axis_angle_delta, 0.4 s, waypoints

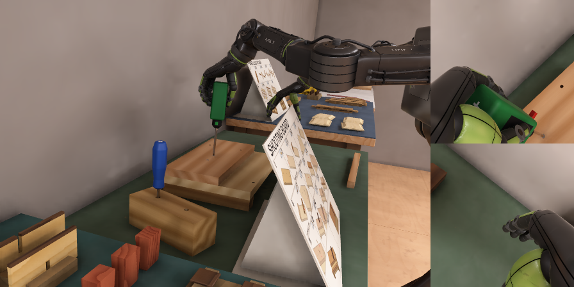R 437 -397 142, 0 -1 -100, 98 -21 1, 96, tips 15 -12 123, 21 106 124, 4 106 125, -12 107 121, -29 104 102. L 626 2 232, 1 0 -100, -93 36 -1, 31, tips 32 -25 123, 20 -74 125, 3 -67 124, -12 -62 120, -28 -67 109. Base. Camera 435 1087 408, 17 -95 -26, -98 -19 7

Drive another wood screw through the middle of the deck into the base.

right position: 0.0 0.0 0.0; rotation: 0.06 0.04 -1.00 0.2; thumb: 0.0 0.0 -0.1; ring: 0.0 0.0 0.0; little: 0.0 0.0 0.0
left position: -0.3 0.3 -1.6; rotation: 0.25 0.79 -0.55 1.1; gripper: 1.5; thumb: -1.0 -4.5 -2.1; index: 0.0 3.0 -1.0; middle: 0.1 1.2 -0.4; ring: 0.0 -0.3 0.1; little: 0.0 0.0 0.0
base: 0.0 0.0 0.0
